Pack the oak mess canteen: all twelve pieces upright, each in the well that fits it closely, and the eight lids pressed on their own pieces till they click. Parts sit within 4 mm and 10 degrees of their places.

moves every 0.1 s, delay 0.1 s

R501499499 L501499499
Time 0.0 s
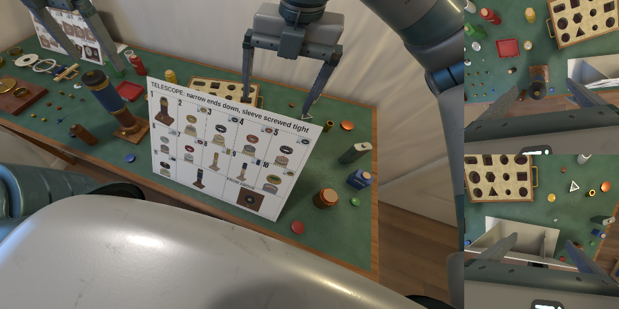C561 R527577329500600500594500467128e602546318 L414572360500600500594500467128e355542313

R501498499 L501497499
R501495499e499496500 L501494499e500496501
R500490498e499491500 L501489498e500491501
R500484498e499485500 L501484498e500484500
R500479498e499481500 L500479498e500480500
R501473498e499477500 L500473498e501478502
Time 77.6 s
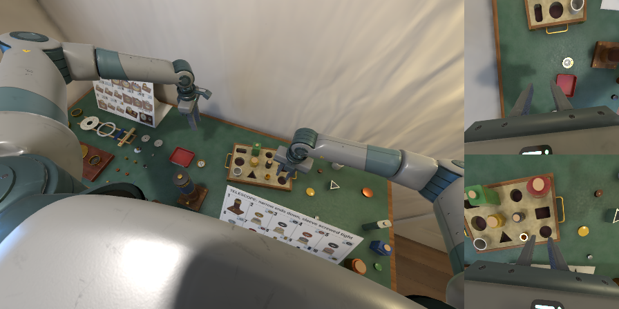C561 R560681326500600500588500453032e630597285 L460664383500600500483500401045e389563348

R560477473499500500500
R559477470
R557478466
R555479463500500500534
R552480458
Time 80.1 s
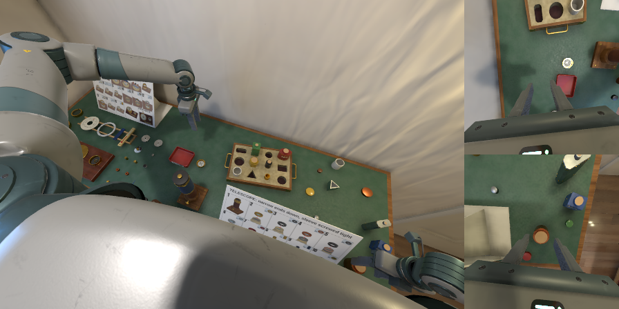C561 R618685242499600500589500453066e663564193 L459664384500600500483500401045e389563349

hold
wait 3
R499499500
R498499500
hold
hold
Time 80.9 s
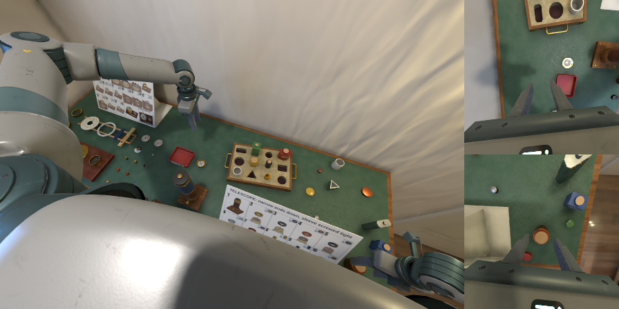C561 R618685242499600500588500453066e663564194 L459664384500600500483500401045e389563349

hold
R499505500
R499511501e502506511
R499520501
R500525501
R500526500
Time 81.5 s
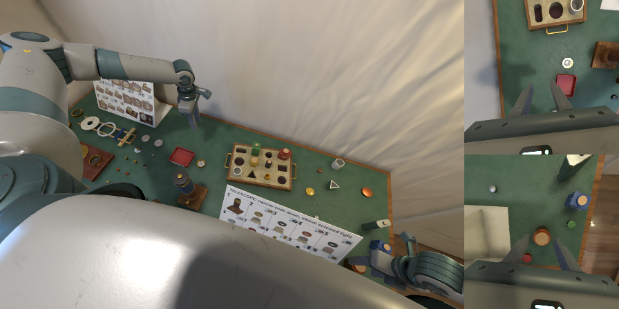C560 R617689242499600500588500453066e664566197 L459664384500600500483500401045e389563349

R499523499
R499517499
R499511499
hold
R499502500
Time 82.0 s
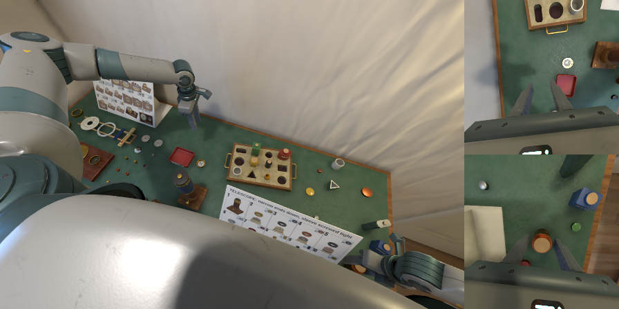C561 R617698242499600499588500453066e663572201 L459664384500600500483500401045e389563349

R500500499
R500500499500500500460
R500499499500500500460
R499499499500500500460
R500499499500500500490
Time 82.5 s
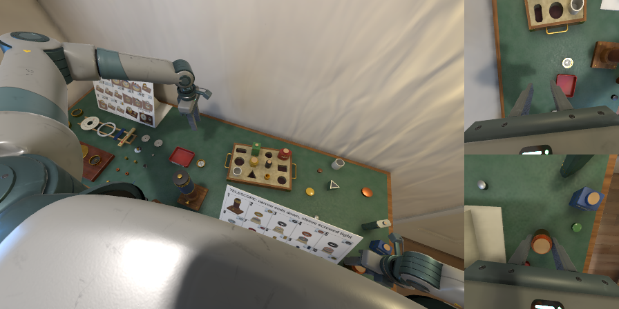C561 R617698242499600499588500453049e663572201 L459664384500600500483500401045e389563349

R499499499500500500490
R500499499500500500490
hold
hold
R499499500
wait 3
R499492499
R499482499
R499465500
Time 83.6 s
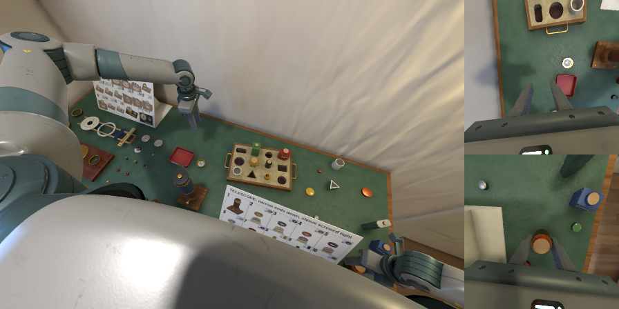C561 R617697242499600499588500453049e663572201 L459664384500600500483500401045e389563349

R499449502
R498438508
R496434516
R492437527
R490442537
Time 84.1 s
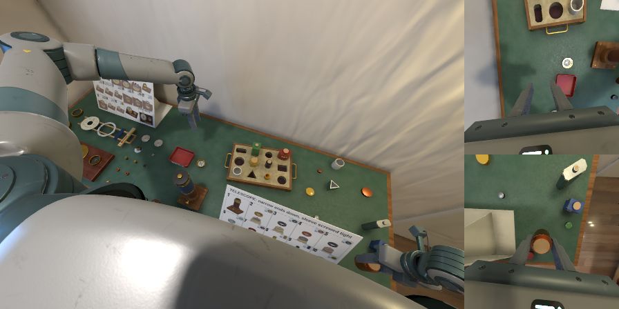C560 R617676246499600500588500453049e663562194 L459664384500600500483500401045e389563349

R487450546
R484457554
R480466559e508515559
R477472562
R474479564
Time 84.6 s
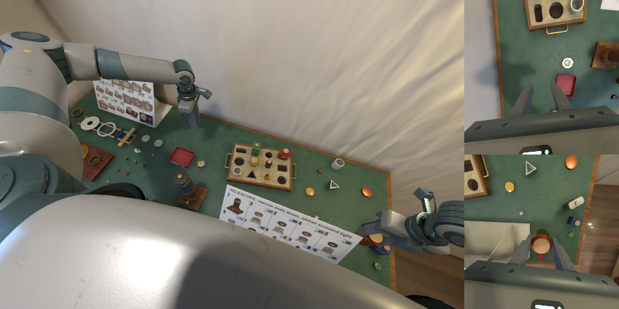C561 R611657266499600499588500453049e665563204 L459664384500600500483500401045e389563349

R471484564
R468489564
R465493563
R462497561
R459500559e476516578
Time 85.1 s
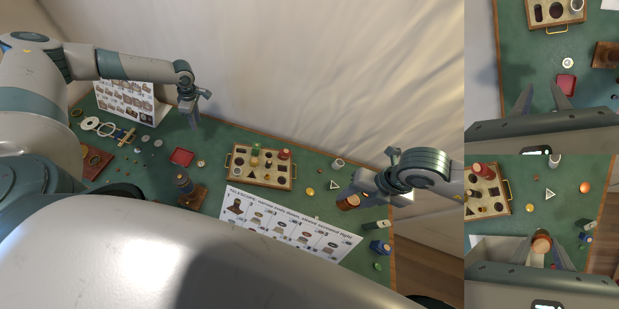C561 R599652293499600499588500453049e664570236 L459664384500600500483500401045e389563349

R457503557e472514575
R455505555e468513572
R452508552
R449509550
R447510547
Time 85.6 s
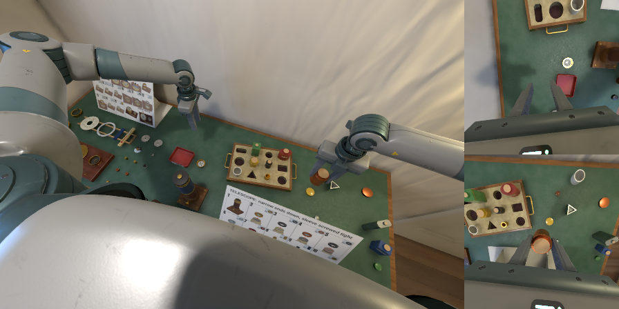C561 R580655316499600498588500453049e652576266 L459664383500600500483500401045e389563348

R445512544
R444514541
R442515538502500500500
R441516535
R439517532
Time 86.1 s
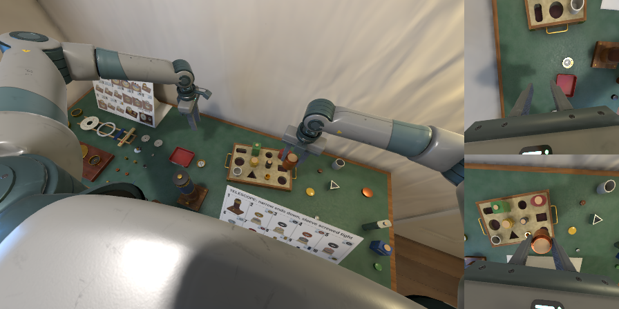C561 R558660334499600499588500453049e633583290 L459664383500600500483500401045e389563348

R438518530501500500500
R437518528
R437519525
R437520522
R439520519
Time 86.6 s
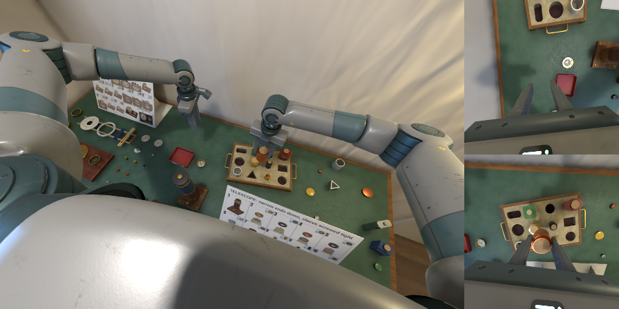C561 R532668346500600499588500453049e609590305 L460664383500600500483500401045e389563348

R443520516
R455520512
R468522507
R483528503
R493533501
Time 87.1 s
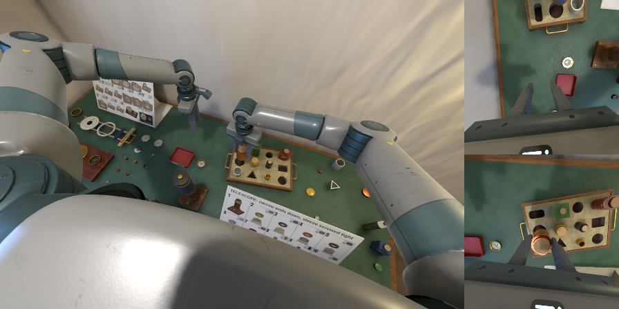C561 R512677352500600499588500453049e587595312 L460664383500600500483500401045e390563348

R499531499
R501524499
R501514499
R500507499
hold
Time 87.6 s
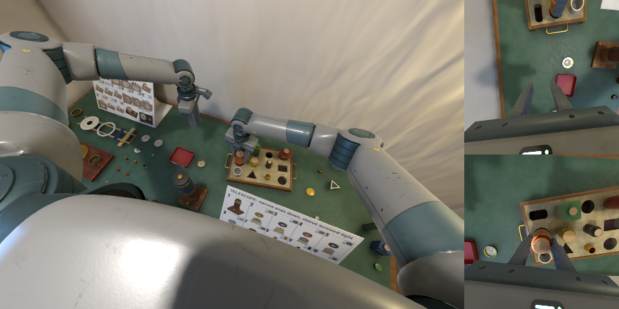C561 R511688352500600500588500453049e583601310 L460664383500600500483500401045e390563348

hold
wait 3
R502498498
hold
hold
hold
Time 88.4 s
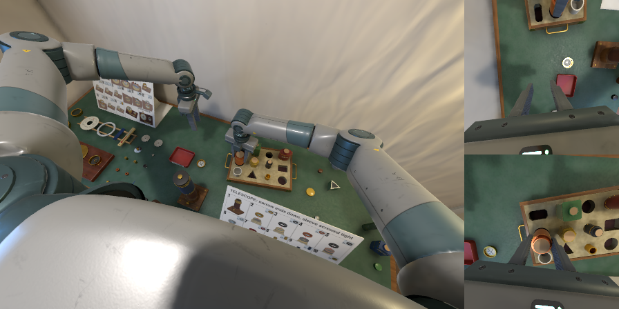C561 R511689352500600500588500453049e583601310 L460664383500600500483500401045e390563348

hold
R501501498
R502504498
R502506498
R501507498
R501506499
R500506499
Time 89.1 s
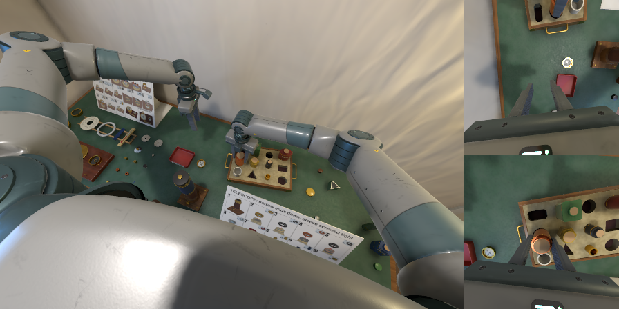C561 R511691352500600500588500453049e583602310 L460664383500600500483500401045e390563348

R501506499
R501507498
hold
hold
hold
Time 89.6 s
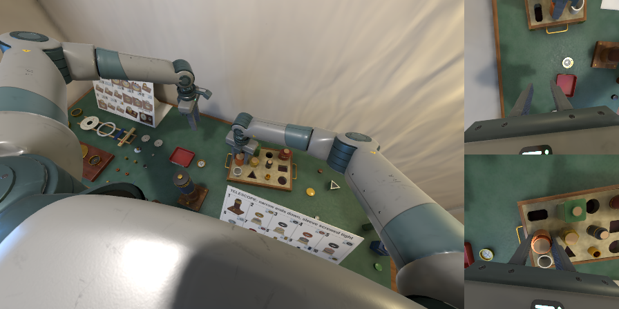C561 R511693352499600500588501453049e582603309 L460664383500600500483500401045e390563348

hold
R501503498
R501506498500500500510
R501506498500500500508
R501503499
hold
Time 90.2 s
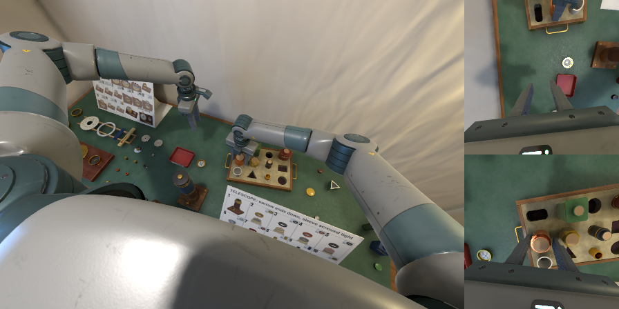C561 R511695352499600500588501453057e582604309 L460664383500600500483500401045e390563348

hold
hold
R500492499
R501483499
R501467499
R503455498
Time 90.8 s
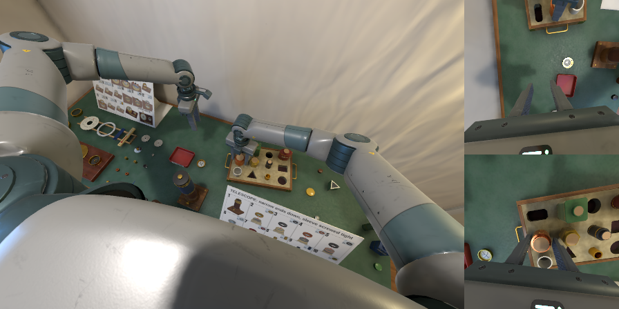C561 R511694352499600500588501453057e582604309 L460664383500600500483500401045e390563348

R511450498e517478507
R522452498
R539461497
R554470497
R564480496
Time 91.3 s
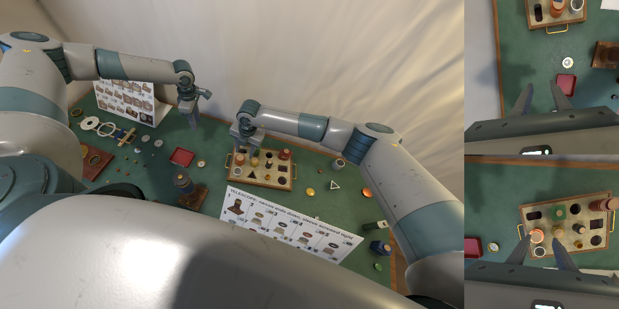C561 R517676352499600500588501453057e592595311 L460664383500600500483500401045e390563348

R568488497
R569494496
R570497497
R570500497
R571503496
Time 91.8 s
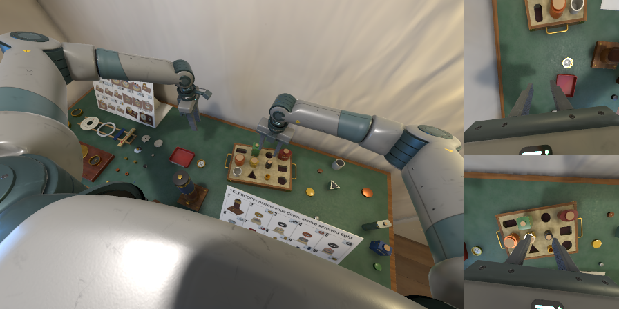C561 R544671351499600500588501453057e614589303 L460664383500600500483500401045e389563348

R570506496
R570507496
R570508497
R570509497
R570510497
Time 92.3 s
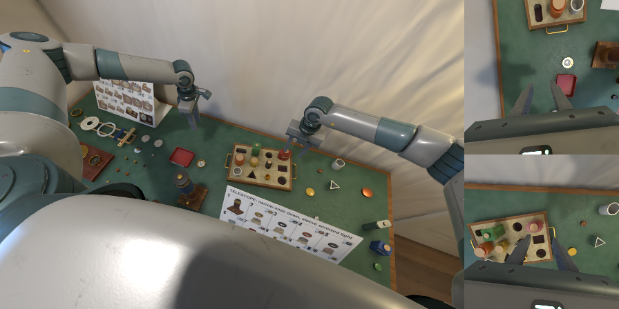C561 R573674351499600500588501453057e631586291 L459664383500600500483500401045e389563348

R569511497
R569512497
R569513497
R569514496
R568514497
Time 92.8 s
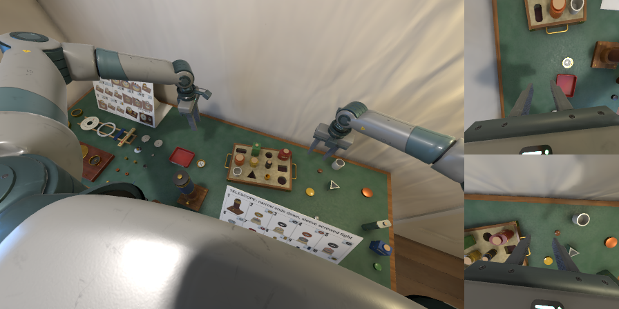C561 R601679350499600500588501453057e642585279 L459664383500600500483500401045e389563348

R567515497
R563515497
R555516497
R544515497
R528514498500500499500
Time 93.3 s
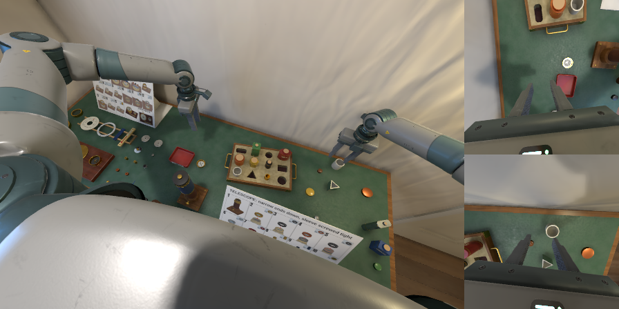C561 R628685349499600500588501453057e646585272 L459664383500600500483500401045e389563348

R514512499
R504509499
R500506499
hold
hold
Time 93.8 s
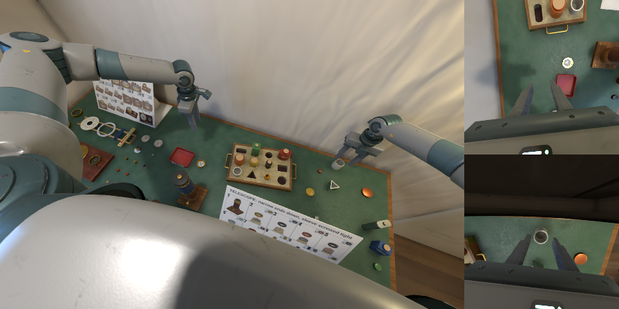C561 R635690349499600499588500453057e645587272 L459664383500600500483500401045e389563348

hold
R500499499
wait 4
R499499499
hold
hold
R499505500
R499511500
R499518500
R500520499
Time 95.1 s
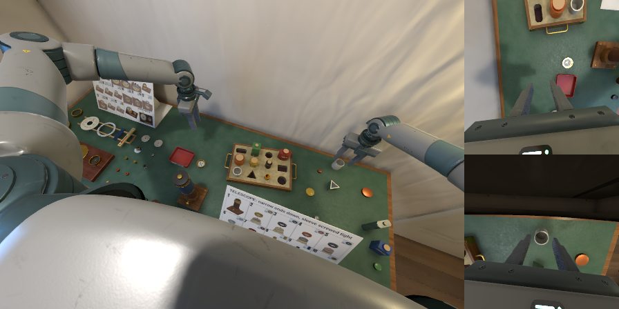C561 R635692349500600500588500453057e644588273 L459664383500600500483500401045e389563348

R500517499
R500513499
R500507499
hold
hold
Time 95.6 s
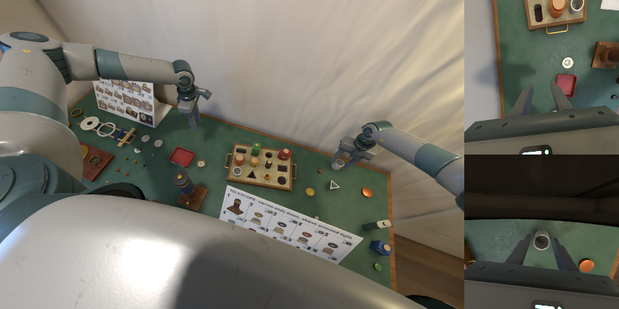C561 R635699349500600499588500453057e642592274 L459664383500600500483500401045e389563348

R500499499500500500460
R500499499500500500460
R500499499500500500460
R500499499500500500490
R500499499500500500490
R500499499500500500490
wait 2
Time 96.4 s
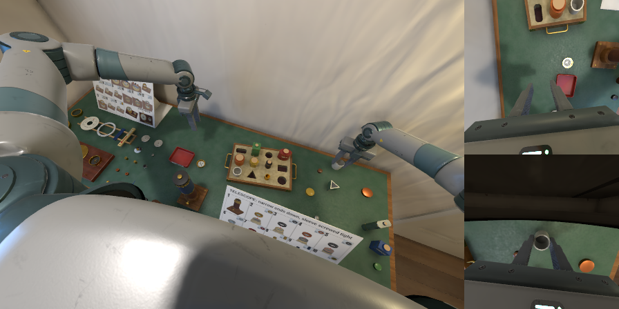C561 R635699349500600499588500453041e641592274 L459664383500600500483500401045e389563348

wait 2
R499491499
R499481499
R495463498
R489450495
R475445491
R461449486
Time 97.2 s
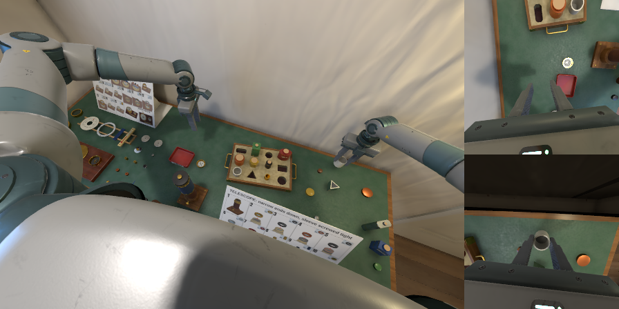C561 R633690349500600500588500453041e645587272 L459664383500600500483500401045e389563348

R447460482
R438472480
R432484479
R429494478 L500499499
R428502477
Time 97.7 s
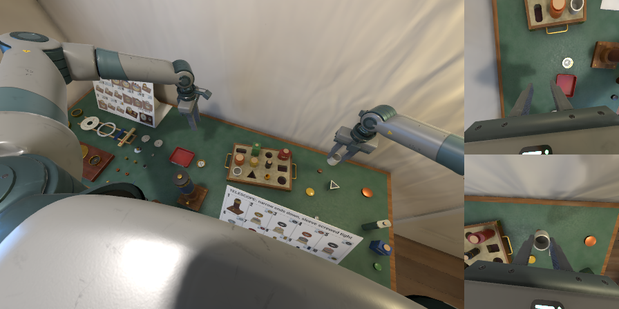C561 R613674343500600500588500453041e649581270 L459664383500600500483500401045e389563348

R429507477
R430511477
R431514478
R432518478
R435520480
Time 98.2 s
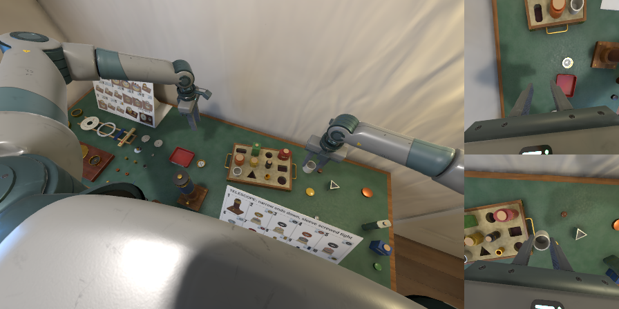C561 R584677334500600499588500453041e642588276 L459664383500600500483500401045e389563348

R444522482
R455522485
R471521490
R485518494
R495512497
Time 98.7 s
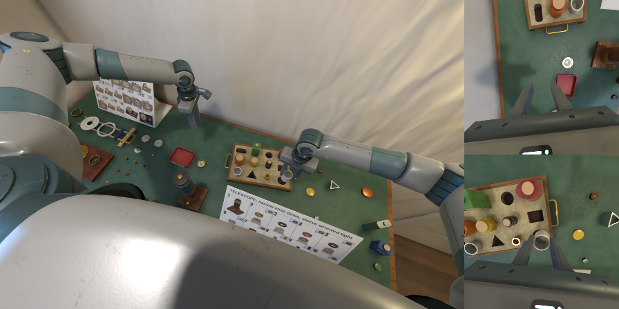C561 R562686328500600499588500453041e632598283 L460664383500600500483500401045e389563348

R499506498
hold
hold
hold
R500502499
R500505500
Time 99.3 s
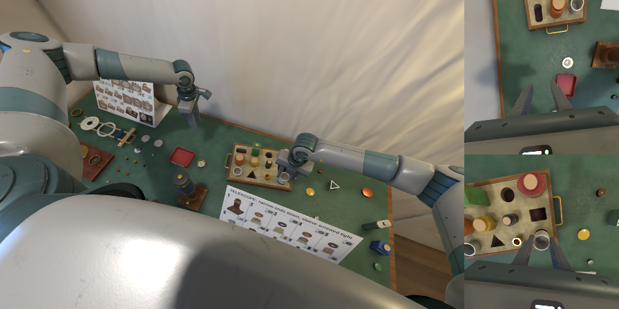C561 R561690327500600499588500453041e630600283 L459664383500600500483500401045e389563348

R500507499
R501507499
R501507499501500500500
R500507499
R500507499
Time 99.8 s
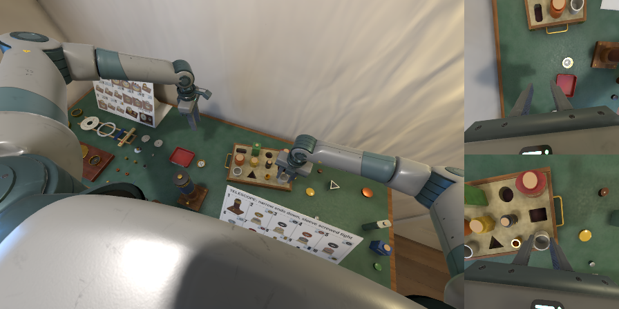C561 R561692327500600499588500453041e629601282 L459664383500600500483500401045e389563348

R500506499
hold
hold
hold
hold
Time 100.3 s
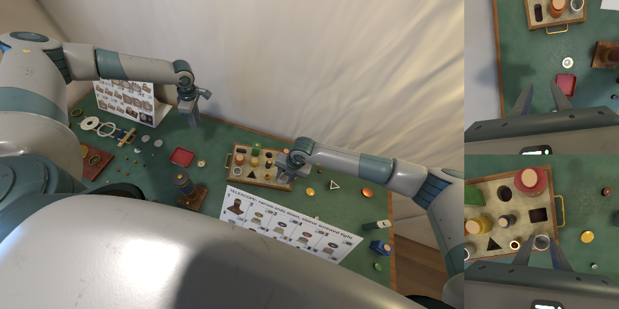C561 R561695327500600500588500453041e629603282 L459664383500600500483500401045e389563348

R501503499
R501506499500500500510
R501506499500500500508
hold
R500501498
hold
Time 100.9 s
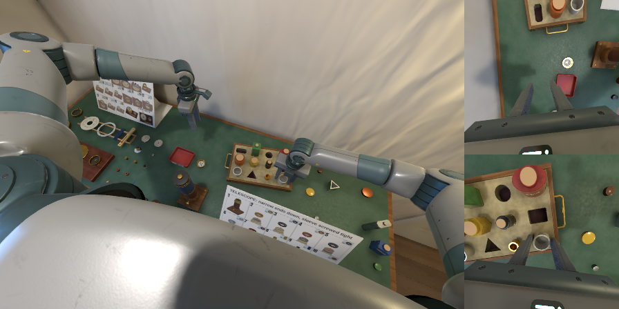C561 R561697327500600500588500453049e628603282 L459664383500600500483500401045e389563348

hold
hold
R500492499
R501485499
R503476499
R507473498
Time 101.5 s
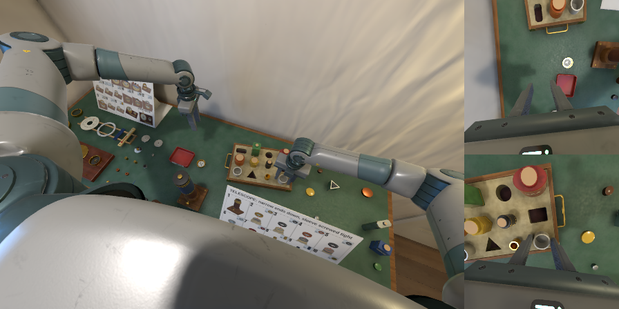C561 R561695327500600500589500453049e629603282 L459664383500600500483500401045e389563348

R520477497500499500500
R536485494500498500500
R553492492500497500500
R563496491500497500500
R568498490500497500500
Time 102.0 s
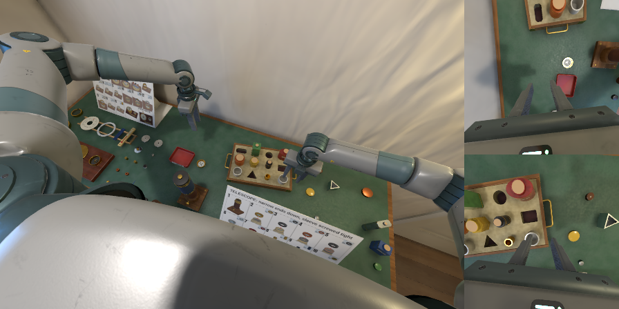C561 R571687326500600500589500455049e637596278 L460664383500600500483500401045e389563348

R569499490500497500508
R570500490500497500500
R570501490500497500500
R568502491500497500500
R565504491500497500500
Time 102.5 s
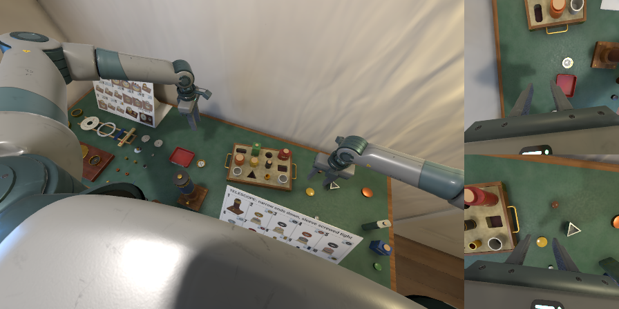C561 R599687323500600500591500459057e650588262 L459664383500600500483500401045e389563348

R556505492500497500500
R544507493
R527510495
R514511497500499499500
R504509499
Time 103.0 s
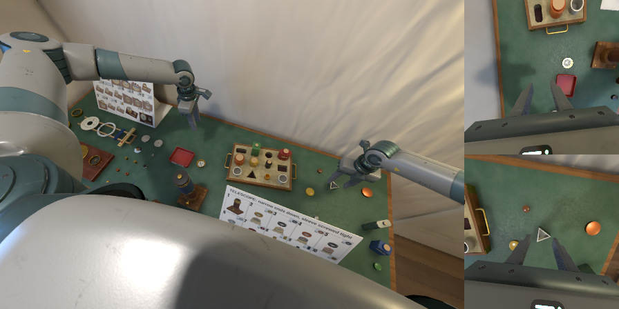C561 R620690320499600500593501462057e656585252 L459664384500600500483500401045e389563348

R500506500
hold
hold
hold
hold
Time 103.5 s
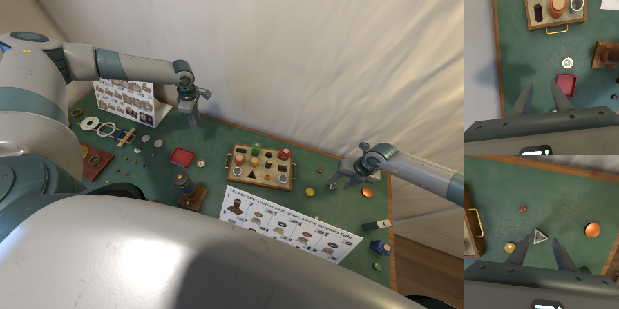C561 R621693320500600500593500463057e655586252 L459664383500600500483500401045e389563348

R500504499
R500508500
R500513500
R500515499
R500513499
R500510499
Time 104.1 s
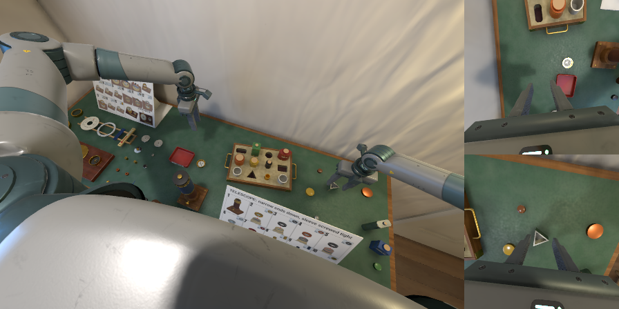C561 R621697320500600499593500463057e654588253 L459664383500600500483500401045e389563348

hold
R500502499
hold
R499499499500500500460
R499499499500500500460
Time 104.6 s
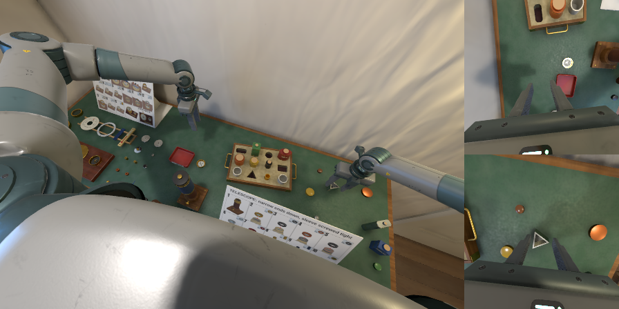C561 R621699320500600500593500463057e654589254 L459664383500600500483500401045e389563348

R499499499500500500460
R500499499500500500490
R500499499500500500490
R500499499500500500490
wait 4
R500492499
R500482499
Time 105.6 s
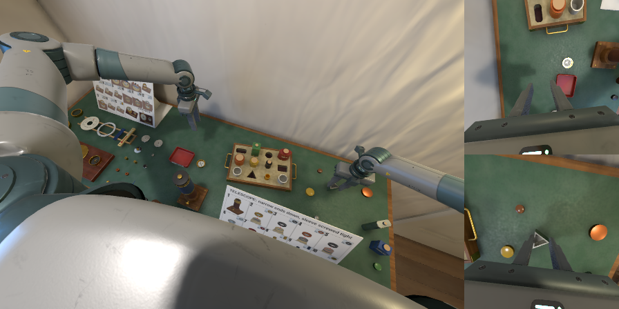C561 R621699320500600499593500463039e653589254 L459664383500600500483500401045e389563348

R500470500
R498462500500501500500e508480498
R489461501500502500500e506482502
R477466501500504500500e502487508
R458473504500505500500
